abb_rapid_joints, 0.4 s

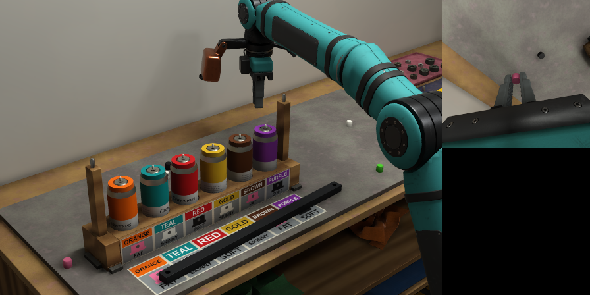R joints 30 24 62 0 93 -70, 787 -414 115, 1 0 -100, -65 76 -1, 15. Base. Camera 29 897 738, 49 -75 -44, -84 -55 -1
MoveAbsJ [29.7,24.2,62.2,-0.1,92.9,-70.3], vmax, fine, tool0;
g_MoveTo 14.9;
Set_base [0.0,0.0,0.0];

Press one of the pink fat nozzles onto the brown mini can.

MoveAbsJ [24.5,15.3,71.3,0.1,93.3,-62.0], vmax, fine, tool0;
g_MoveTo 0.0;
Set_base [0.1,0.0,0.0];
